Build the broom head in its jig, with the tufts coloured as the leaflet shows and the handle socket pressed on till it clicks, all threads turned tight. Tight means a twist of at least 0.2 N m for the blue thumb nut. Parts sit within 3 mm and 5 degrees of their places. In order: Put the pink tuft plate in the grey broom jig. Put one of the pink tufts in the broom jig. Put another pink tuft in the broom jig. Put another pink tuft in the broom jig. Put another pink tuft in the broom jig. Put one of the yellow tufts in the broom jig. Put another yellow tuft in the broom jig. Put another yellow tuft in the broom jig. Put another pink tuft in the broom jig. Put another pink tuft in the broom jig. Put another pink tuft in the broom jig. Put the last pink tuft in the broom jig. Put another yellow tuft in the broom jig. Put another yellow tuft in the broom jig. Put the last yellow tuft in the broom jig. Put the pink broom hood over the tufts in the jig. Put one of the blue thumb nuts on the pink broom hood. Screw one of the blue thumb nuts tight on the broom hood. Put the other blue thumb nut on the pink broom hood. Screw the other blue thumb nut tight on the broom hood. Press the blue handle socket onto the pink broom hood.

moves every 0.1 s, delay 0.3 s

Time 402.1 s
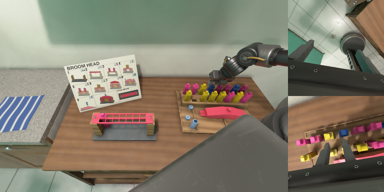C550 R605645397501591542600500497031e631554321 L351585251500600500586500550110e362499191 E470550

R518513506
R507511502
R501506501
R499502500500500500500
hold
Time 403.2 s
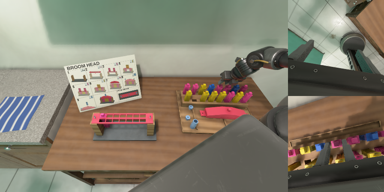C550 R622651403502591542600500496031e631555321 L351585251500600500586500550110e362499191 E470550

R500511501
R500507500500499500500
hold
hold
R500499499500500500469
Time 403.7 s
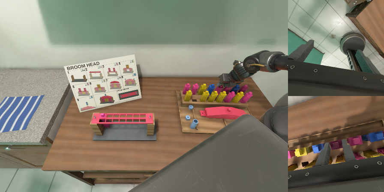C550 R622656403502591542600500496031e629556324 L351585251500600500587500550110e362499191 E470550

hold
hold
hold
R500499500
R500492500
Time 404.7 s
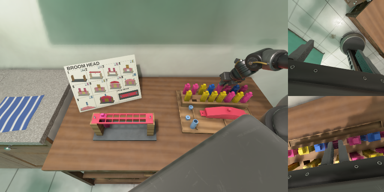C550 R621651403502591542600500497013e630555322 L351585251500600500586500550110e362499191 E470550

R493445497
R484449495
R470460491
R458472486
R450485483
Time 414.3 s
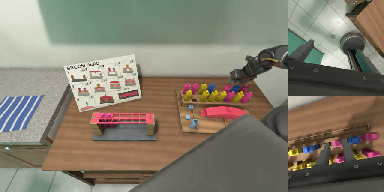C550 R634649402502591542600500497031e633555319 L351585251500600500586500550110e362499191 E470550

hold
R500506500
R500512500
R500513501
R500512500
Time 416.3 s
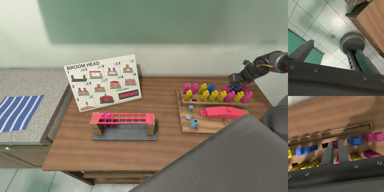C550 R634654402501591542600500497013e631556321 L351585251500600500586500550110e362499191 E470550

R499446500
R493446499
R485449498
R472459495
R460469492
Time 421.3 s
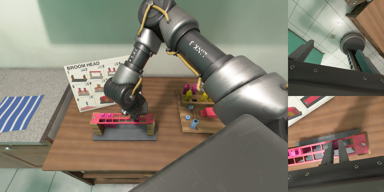C550 R489645344500591542600500500013e511537351 L351585251500600500587500550110e362499191 E470550

hold
hold
R500500500
hold
hold
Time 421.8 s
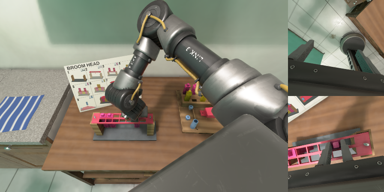C550 R489650344500591542600500500024e510543351 L351585251500600500586500550110e362499191 E470550

R501492500
R503484501500500500507
R514480505
R528482509
R541489514e540487514
R550497517
R553501518500501500500e562507517
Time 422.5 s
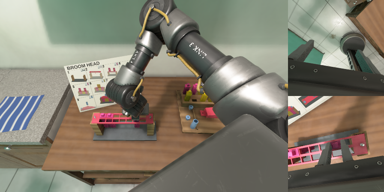C550 R492645345500591542600500500027e513538352 L351585251500600500587500550110e362499192 E470550

R553501518e575513515
R553501517e583513509
R554501517e591515500
R553501517e592517491
R553501517e595520480
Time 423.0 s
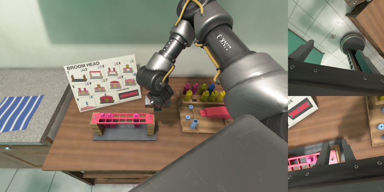C550 R516642353500591542600500500031e543538360 L351585250500600500586500550110e362499191 E470550

R553501518e594519468
R554502518500501500500e588519459
R553500517e578516453
R552500517e565511451
R552501517
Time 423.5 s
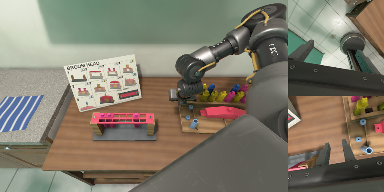C550 R545642363500591542600500500031e593547353 L351585251500600500586500550110e362499191 E470550

R552500518501500500500
R552501518
R553501518
R553501517
R552501517
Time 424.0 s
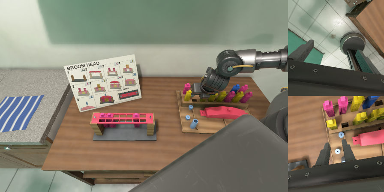C550 R573643372501591542600500498031e627553327 L351585251500600500587500550110e362499192 E470550

R552500518500501500500e512506476
R552501517
R552501517
R552501517
R553500518
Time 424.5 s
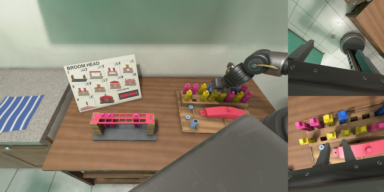C550 R602644382501591542600500498031e638556309 L351585251500600500587500550110e362499192 E470550

R552501518
R552501518e496501507
R552501517501501499500
R550501517
R548502516
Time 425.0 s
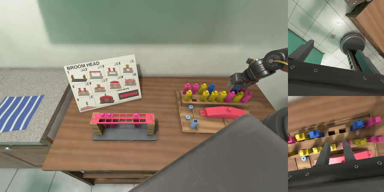C550 R633644393500591542600501498031e639556308 L351585251500600500587500550110e362499191 E470550

R540506514
R529510511
R517513506
R506512502
R501507500500501500500
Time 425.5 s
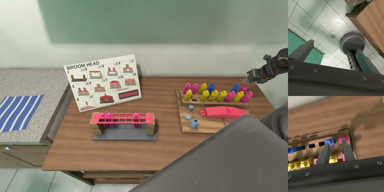C550 R656645400501591542600500497031e633555318 L351585251500600500586500550110e362499191 E470550

hold
hold
hold
R499507500
R499513499
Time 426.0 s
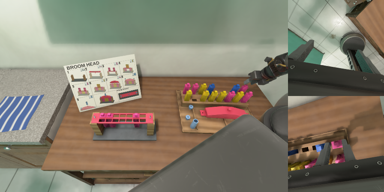C550 R661650402501591542600500497031e629557323 L351585251500600500586500550110e362499191 E470550

R500514499
R500512500
R500507500
hold
hold
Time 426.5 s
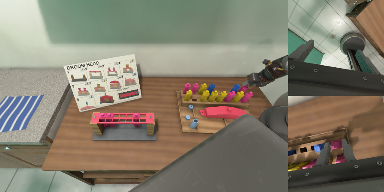C550 R660654402501591542600500497031e628559325 L351585251500600500587500550110e362499191 E470550

R500499500500500500469
hold
hold
hold
hold
hold
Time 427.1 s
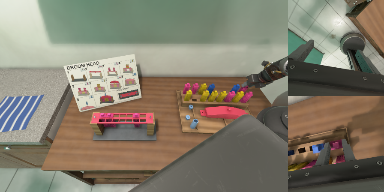C550 R660656402501591542600500497029e627560326 L351585251500600500586500550110e362499191 E470550

R500499500
R500492500
R500482500
R500468500
R500455499
R499447499
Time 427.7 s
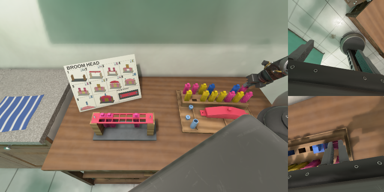C550 R660653402502591542600500497013e629558324 L351585250500600500586500550110e362499191 E470550

R498445499
R492446498e508491490
R484449497e507492488
R471459494e510495485
R458471492
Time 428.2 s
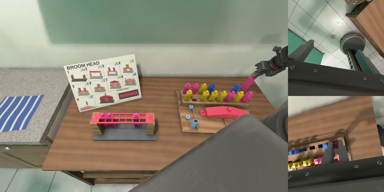C550 R660631402501590543600500497013e634554317 L351585251500600500586500550110e362499192 E470550

R449483491500499500500
R446493491
R445500490
R444501490
R443501490
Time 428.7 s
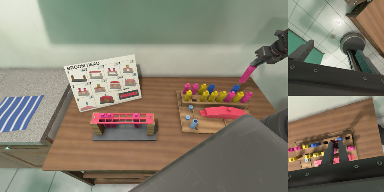C550 R643612399502590543600499497013e638553309 L351585251500600500586500550110e362499192 E470550

R443501489
R443501488
R444500487
R445501486
R447501486499499500500
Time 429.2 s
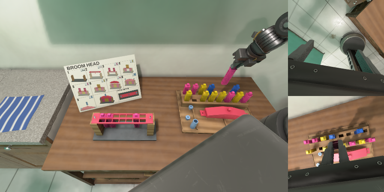C550 R610612392502590543600499497013e637552311 L351585251500600500586500550110e362499192 E470550

R453501487
R461501488
R465501488e486492519 Le500501500
R461500486e481484523
R450498482e473475531
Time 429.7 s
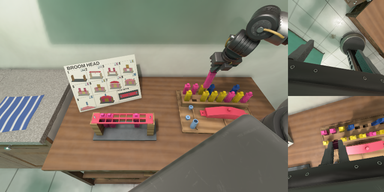C550 R586612386501590543600499498013e632550320 L351585251500600500586500550110e362499191 E470550

R446499479500499500500e463467535
R447501478e457464534
R448499478e449463534
R449500476e439462533
R450501474e432464529
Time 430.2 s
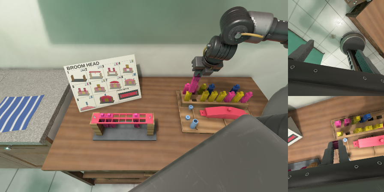C550 R560612376501590543600500499013e613536339 L351585251500600500586500550110e362499191 E470550

R450500474e426467524
R450500474e421468516
R450500473e418473510
R451500472e421481504
R451499473e424487498
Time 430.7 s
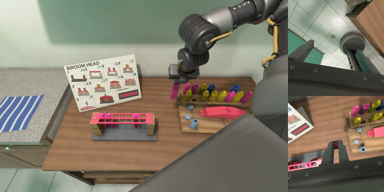C550 R535612365501590543600500499013e584521351 L351585251500600500586500550110e362499191 E470550

R453500474e430490492
R455501475e434490486
R465507480e446492485
R476514487500499500500e460501490
R487516493e476510497
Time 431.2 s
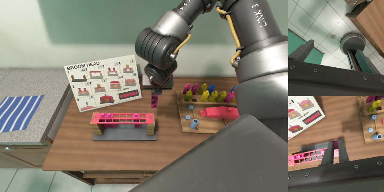C550 R509612350501590543600500499013e542510352 L351585251500600500587500550110e362499192 E470550

R497514498e489512502
R501509501e497507503
hold
hold
hold
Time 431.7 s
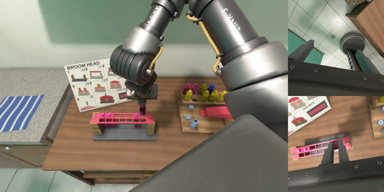C550 R498618344501590543600499500013e523512348 L351585251500600500586500550110e363499192 E470550

hold
hold
R500502500
R500505500
R500509500
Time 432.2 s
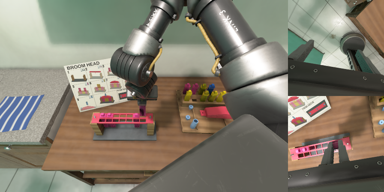C550 R498619344500591542600500500013e523513348 L351585251500600500586500550110e362499192 E470550

R500514500
R500525500
R501535501
R501542501
R500544501
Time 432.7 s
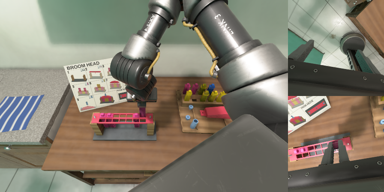C550 R497623344500591542600500500013e521516349 L351585251500600500586500550110e362499192 E470550

R500538499e491535504
R501528499
R500518499
R500512498500500500511
R500506499
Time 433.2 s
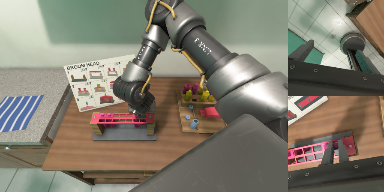C550 R497645344501591542600500500013e515539353 L351585250500600500587500550110e362499191 E470550

hold
hold
hold
hold
R501492500
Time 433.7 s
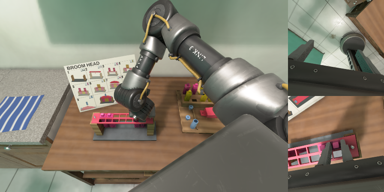C550 R497650344501591543600500500024e514543353 L351585251500600500586500550110e362499191 E470550

R503485501500500500507
R513480506
R526481512
R539489518
R546498521e570506519
R550502523500501501500
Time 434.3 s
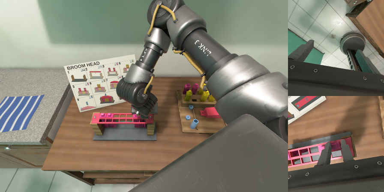C550 R502643346501590543600499500031e518538354 L351585251500600500587500550110e363499192 E470550

R551503523e587512507
R550502522e592514498
R549501522e594519489
R549501522500501500500e593521478
R550502522e589522468
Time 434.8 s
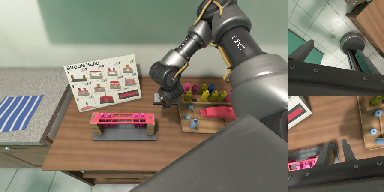C550 R526642357500591542600500499031e554539361 L351585250500600500586500550110e362498191 E470550

R551501523e579516462
R551502523e565511460 Le499500500
R549501522
R549500522501500499500
R549503522
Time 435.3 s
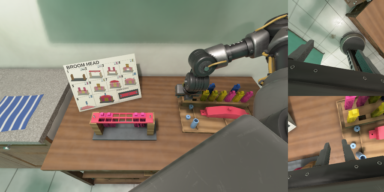C550 R553642370501591542600500498031e602547348 L351583250500600500586500550110e362498191 E470550

R549501523500501500500
R549501523
R546502521
R537507517501500500500
R528512513
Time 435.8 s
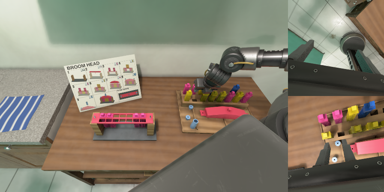C550 R580644382501591542600500497031e626553328 L351585251500600500587500550110e362499191 E470550

R515513507
R506511502
R501506500
R500502500
hold
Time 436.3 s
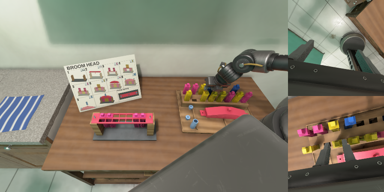C550 R595649389501591542600500497031e631555321 L351585251500600500586500550110e362499191 E470550

hold
R499506500
R499512500
R500513500
R500511500
R500507499
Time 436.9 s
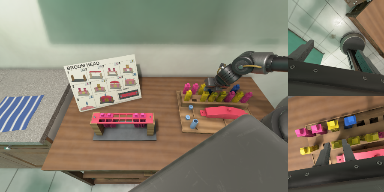C550 R595651389501591542600500497031e631555322 L351585251500600500586500550110e362499191 E470550

hold
hold
R500499500500500500469
hold
hold
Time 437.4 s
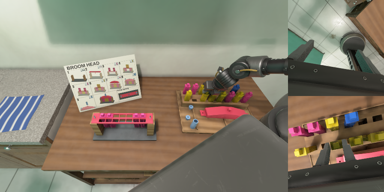C550 R595656389501591542600500497031e629555323 L351585251500600500587500550110e362499191 E470550

hold
hold
hold
R500499500
R500492500
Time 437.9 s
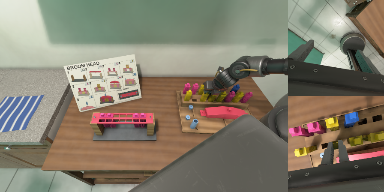C550 R595656389501591542600500497013e629555323 L351585251500600500586500550110e362499191 E470550

R500482500
R500467500
R500455499
R500448499
R499445500
R492446498
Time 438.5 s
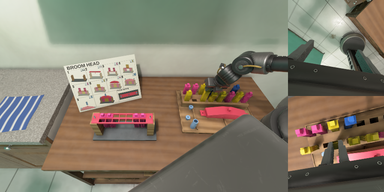C550 R595648389501590543600500497013e632555320 L351585250500600500586500550110e362499191 E470550

R483449495
R470459491
R458471487
R454485486499499500500e480486528 Le500500501
R455495486499499500500e477483528
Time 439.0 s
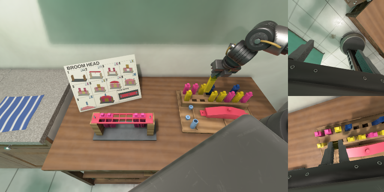C550 R592620388501590543600500497013e634552317 L351585251500600500586500550110e362499191 E470550

R455498485e472477530
R451501483e464471534
R448500482e457465535
R446500481e448462535
R446499482500499500500e441465533
